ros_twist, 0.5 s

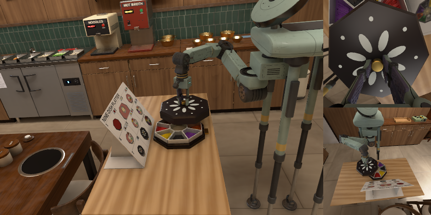R 578 -59 134, 0 -1 -100, 87 -49 0, 28. Base. Camera 527 1132 731, 13 -88 -46, -99 -10 -10

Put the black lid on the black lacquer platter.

twist: {linear: {x: 0.055, y: 0.201, z: -0.012}, angular: {x: 0.00, y: 0.00, z: 0.00}}
gripper: {position: 0.000}
cmd_vel: {linear: {x: 0.000, y: 0.000}, angular: {z: 0.000}}
